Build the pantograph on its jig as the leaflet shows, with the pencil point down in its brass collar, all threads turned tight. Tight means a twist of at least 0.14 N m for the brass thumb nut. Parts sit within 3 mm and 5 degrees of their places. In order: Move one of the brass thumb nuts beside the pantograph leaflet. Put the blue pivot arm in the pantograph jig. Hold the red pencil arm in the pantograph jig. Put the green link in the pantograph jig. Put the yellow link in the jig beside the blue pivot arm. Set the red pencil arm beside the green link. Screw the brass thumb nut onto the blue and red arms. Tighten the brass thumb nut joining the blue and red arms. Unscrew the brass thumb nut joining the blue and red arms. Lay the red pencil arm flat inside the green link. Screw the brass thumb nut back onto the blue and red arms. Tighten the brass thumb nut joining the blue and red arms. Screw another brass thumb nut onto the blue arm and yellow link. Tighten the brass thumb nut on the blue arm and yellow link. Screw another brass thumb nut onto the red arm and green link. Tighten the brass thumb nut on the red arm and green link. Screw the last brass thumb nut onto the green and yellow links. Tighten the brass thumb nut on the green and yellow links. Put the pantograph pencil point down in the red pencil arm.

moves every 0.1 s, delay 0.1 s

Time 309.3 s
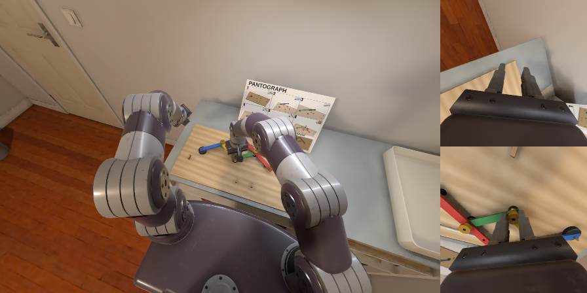C557 R517697360500600500401500485024e533589315 L453665401494579562572461557036e462570316 E519557

R500499499501558501500
R500499499501558501500
R500499499500557501500
R500499499500557500500
R500499499500558500500
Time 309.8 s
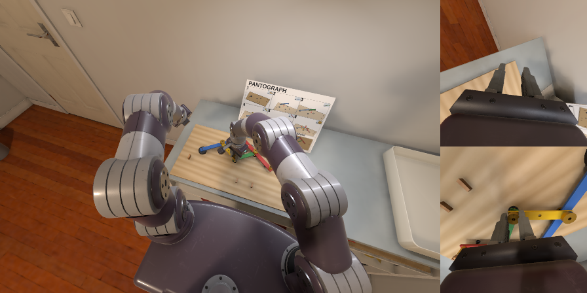C557 R517697360500600499437501577024e533589315 L453665401494578562572461557036e462571316 E519557

R500499499501558500500
R500499499501558501500
R500499499501557500500
R500499499500558500500
R500499499500554500500
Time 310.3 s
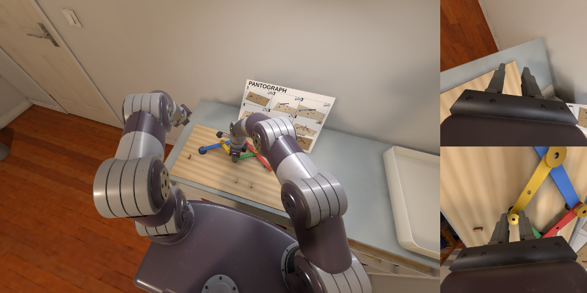C557 R517697360500600499535501594024e533589315 L453665401494578562572461557036e462570316 E519557

R500499499501539500500
R500499499501521500510
R500499499501508500500
hold
R501499499500500500500
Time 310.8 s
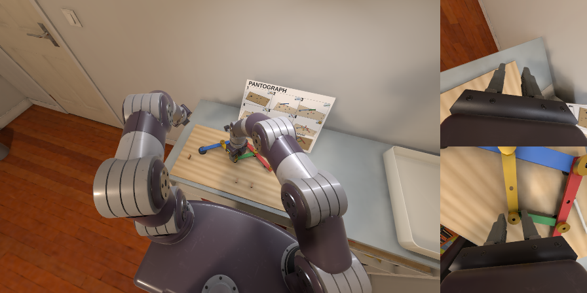C557 R517697360500600500575500566033e533589315 L453665401494579562572461557036e462570316 E519557

R501499499500496500500
R501499499500479500500
R500499499500459500500
R500499499500449500500
R501499499500447500500
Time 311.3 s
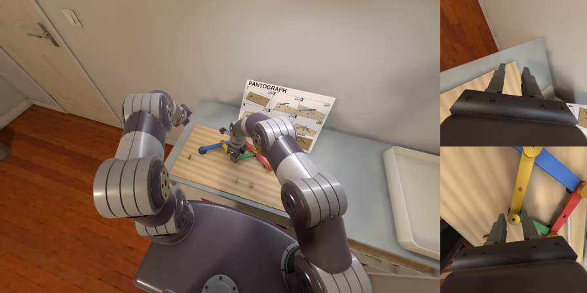C557 R517697360500600500544500590034e533589315 L453665401494578562572461557036e462571316 E519557

R501499498500447500500
R501499499500447500500
R500499499500446500500
R500499499500447500500
R501499499500447500500
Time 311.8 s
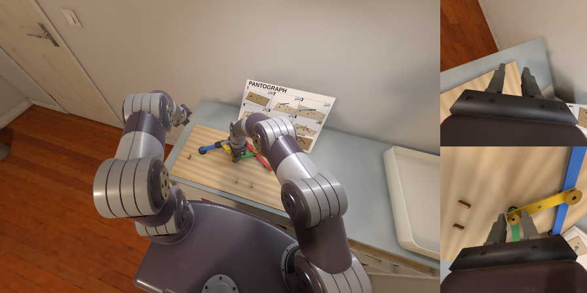C557 R517697360500600500451500587034e533589315 L453665401494579562572461557036e462571316 E519557

R501499499500447500500
R501499499500447500500
R500499498500447500500
R500499498500447500500
R500499499500447500500
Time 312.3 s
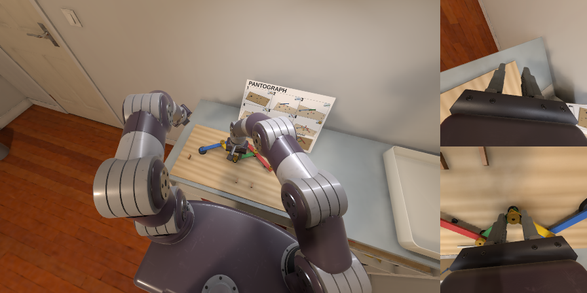C557 R517697360500600500401500511034e533589315 L453665401494579562572461557036e462571316 E519557

R501499499500447500500
R501499499500446499500
R501499499500446499500
R500499499500447500500
R501499499500447500500
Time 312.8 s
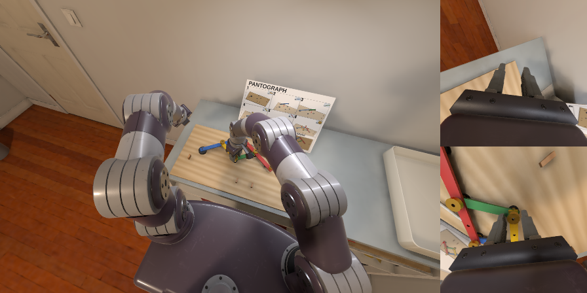C557 R517697360500600499435500424034e533589315 L453665401494579562572461557036e462571316 E519557

R501499499500450500500
R501499499500464500500
R500499499501480500467
R500499499501492500500
hold
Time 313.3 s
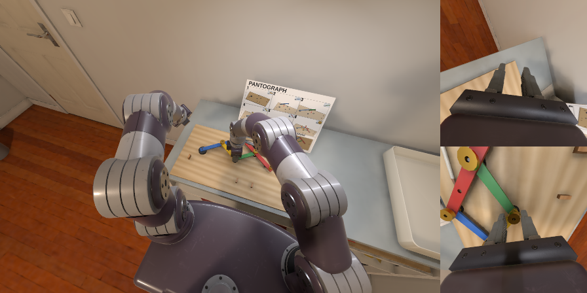C557 R517697360500600500493500400024e533589315 L453665401494579562572461557036e462571316 E519557

hold
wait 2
R501499499500522500500
R501499499500544500500
R501499498500554501500
R500499498500554501500
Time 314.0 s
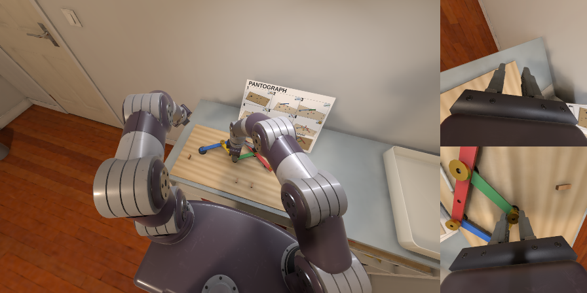C557 R518697360500600500464500407023e533589315 L453665401494579562572461557036e462571316 E519557

R500499498500555501500
R500499499500555500500
R500499499500554501500
R500499499500554501500
R500499499500555501500
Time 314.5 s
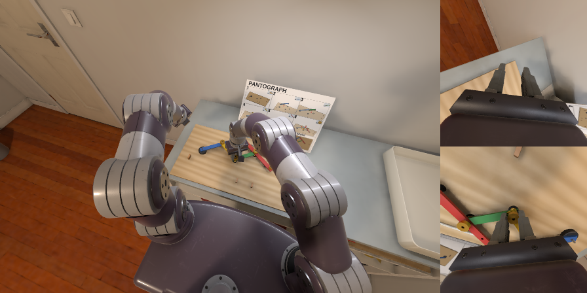C557 R517697360500600500402500478023e533589315 L453665401494579562572461557036e462570316 E519557

R500499499500555501500
R500499499500554501500
R500499499500554501500
R500499499501555501500
R500499499501555500500
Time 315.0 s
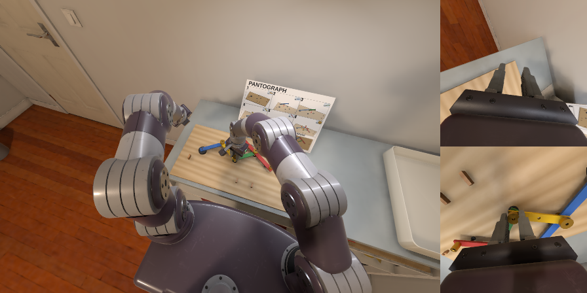C557 R518697360500600499428501569023e533589315 L453665401494578562572461557036e462570316 E519557

R500499499501555500500
R500499499500554501500
R500499499501554501500
R500499499501552500500
R499499499500537500500
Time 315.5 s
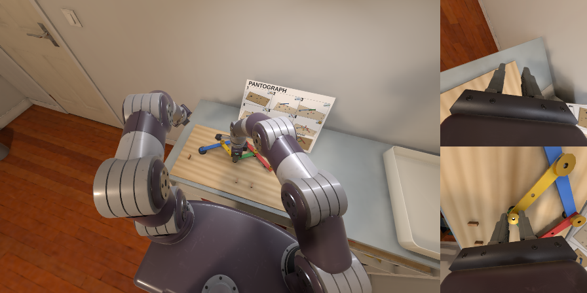C557 R518697360500600499518501598023e533589315 L453665401494579562572461557036e462570316 E519557

R500499499500521500500
R500499499
hold
R500499499500501500500
hold
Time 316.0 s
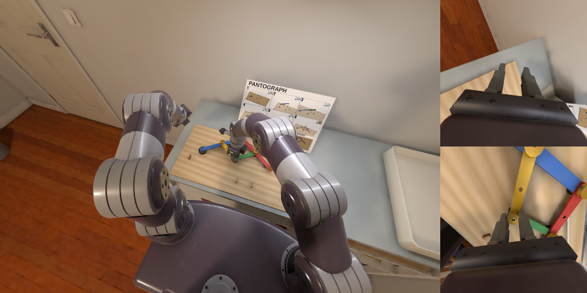C557 R517697360500600499552500586024e533589315 L453665401494579562572461557036e462570316 E519557

hold
R500499499500501500512
hold
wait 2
R501497498
R502487499501500501500
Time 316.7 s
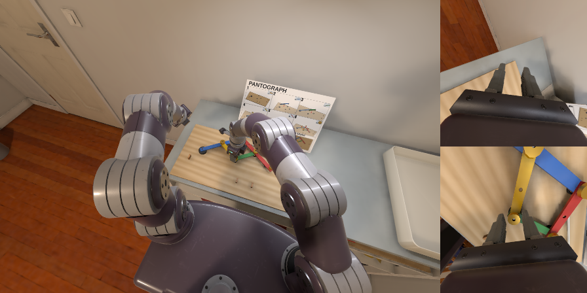C557 R517697360500600499552500585036e533589315 L453665401494579562572461557036e462571316 E519557

R506477501502499502500
R521480509504497508500
R537491516506494515503
R548498521508493519500
R551500522510493520503
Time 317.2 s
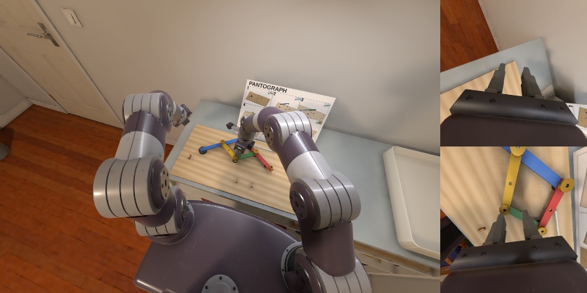C557 R525690364489599504549502587037e543583315 L453665401494578562572461557036e462570316 E519557

R550500522511492520500
R549500521510492520500
R544499518509493518500
R536499514508495515500
R522499509505497509500
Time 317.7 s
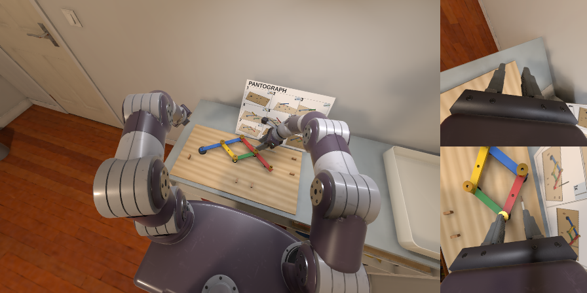C557 R550690376454587516536502593040e569592317 L453665401494578562572461557036e462570316 E519557

R510500503503498504500
R503499500
hold
hold
hold
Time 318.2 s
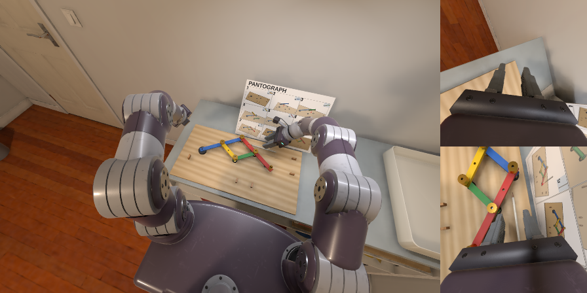C557 R556690379446582518533500594040e575598317 L453665401494578562572461557036e462570316 E519557

R499508500500501501488
R498515500
R498519500
R499519500
R500518499
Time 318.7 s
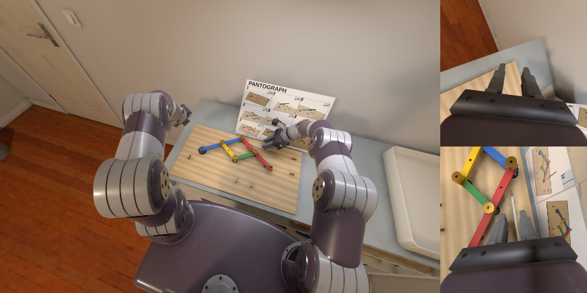C557 R555695379445582519534501594028e575603318 L453665401494578562572461557036e462570316 E519557

R500515499
R500509499
R500505498
hold
hold
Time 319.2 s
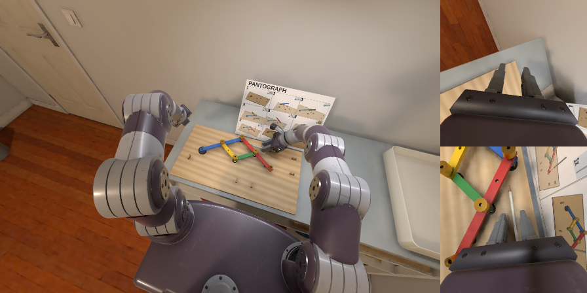C557 R555702379445582519534501594028e575609318 L453665401494578562572461557036e462570316 E519557

hold
R500499499500500500472
hold
hold
R500499499
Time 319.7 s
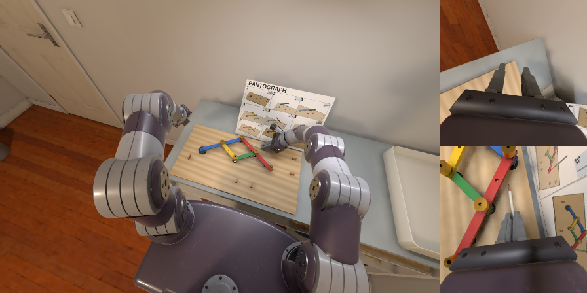C557 R555703379445582519534501594006e575609318 L453665401494578562572461557036e462570316 E519557

R500497499
R500487499e499494496
R500476499e499484495
R500468499e499477495
R500468499e499477496
R500478499e500485498
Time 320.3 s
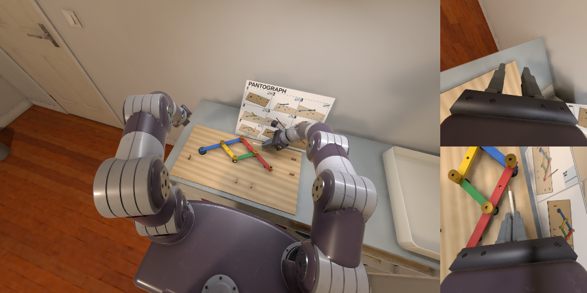C557 R555696379446582519534501594006e574604316 L453666401494579562572461557036e462571316 E519557

R500490499e500494500
Re501500500
hold
hold
R501498499
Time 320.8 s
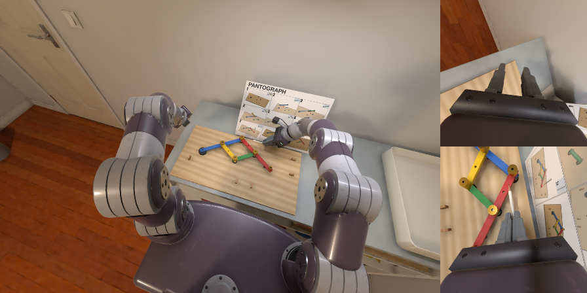C557 R555691379445582519534501594006e574601316 L453667401494579562572461557036e462572316 E519557

R501498498501500499500
R500496494506498494500
R500493488511495488500
R500489481516492481500
R501487476518490475500
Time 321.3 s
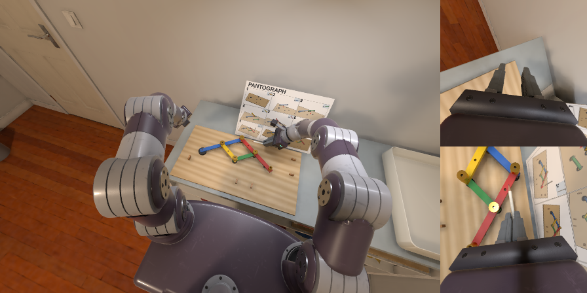C557 R555689376454585526529486595006e572594313 L453667401494579562572461557036e461572316 E519557

R502487473516489470500
R503487473513488468500
R504487474510488466500
R504487476508488466500
R503487477506488465500
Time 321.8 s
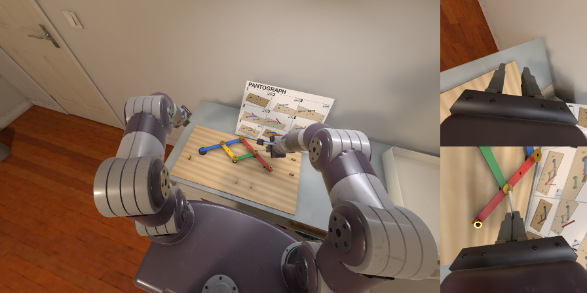C557 R557683364495590544492456589006e560577298 L453667401494579562572461557036e462572316 E519557

R502487477504488465500
R503488477501488464500
R504487477499489463500e467497503
R504486477498490463500
R503487478497491464500
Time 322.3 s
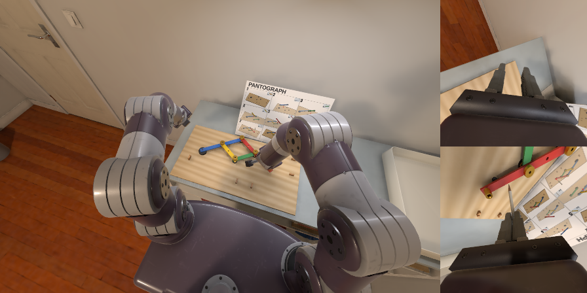C557 R559675352538577552448471580006e545566298 L453667401494579562572461557036e462572316 E519557

R502491482497492469500
R501496487497494475500
R501500493498497486500
R501503497500499495500
hold
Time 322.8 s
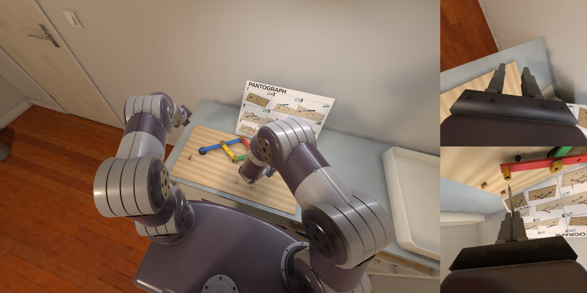C557 R560672346560558555433500574006e532572299 L453667401494579562572461557036e462572316 E519557

R500501499
R500500499500500500500
hold
hold
hold
R500505498
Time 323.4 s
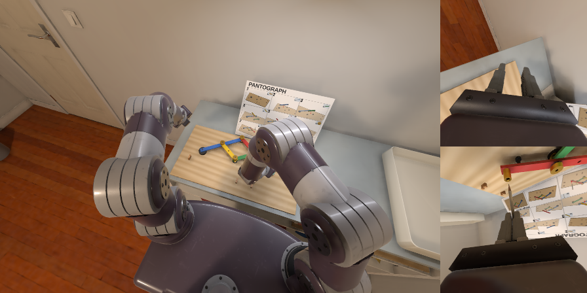C557 R560673346561558555433500574006e531573300 L453666401494578562572461557036e462572316 E519557

R499511498
R499514498
R500515499
R500517499
R501518499
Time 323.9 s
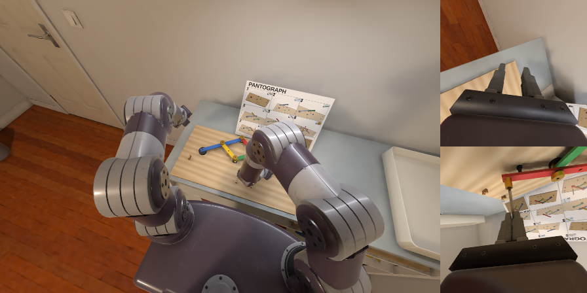C557 R560679345561558555433500574006e530578302 L453666401494578562572461557036e462572316 E519557

R501518499
R501516499
R500510499
R500503499
hold
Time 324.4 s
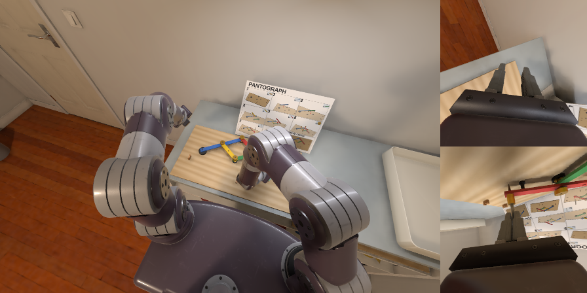C557 R560687346561557555433500574006e529586304 L453666401494578562572461557036e462572316 E519557

hold
R501500499499501501528
hold
hold
hold
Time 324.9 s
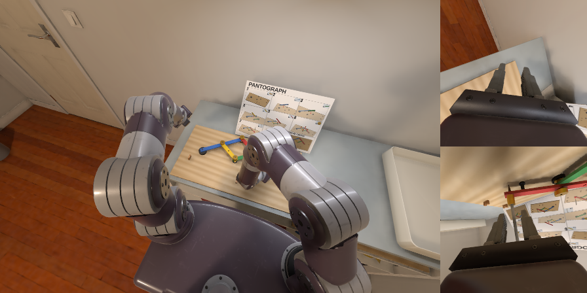C557 R560687346561558554433500575034e529586305 L453667401494579562572461557036e462572316 E519557

R499498497
R493493493
R486486487
R480481482
R477478479500500500513
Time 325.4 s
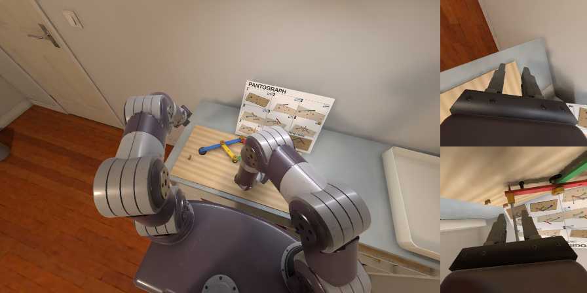C557 R557685343561558554433500574034e527583302 L453667401494579562572461557036e462572316 E519557

R474475476
R474473475500500500513
R477477478
R482482483
R490490490
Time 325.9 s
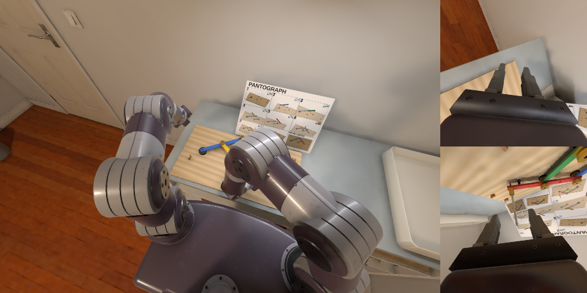C557 R545672332560558555433500574060e518571291 L453666401494578562572461557036e462572316 E519557

hold
hold
R501499499
hold
hold
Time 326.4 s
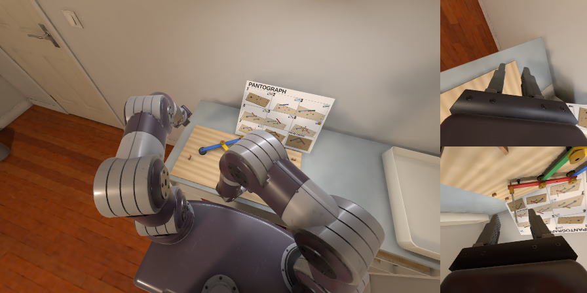C557 R542670329561558554433500574060e516569288 L453666401494579562572461557036e462572316 E519557

hold
hold
hold
hold
hold
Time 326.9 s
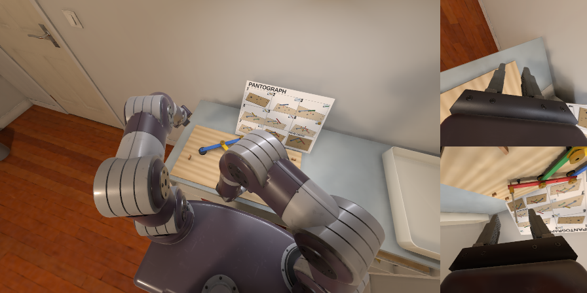C557 R542670329561558554433500574060e516569288 L453666401494579562572461557036e462572316 E519557

hold
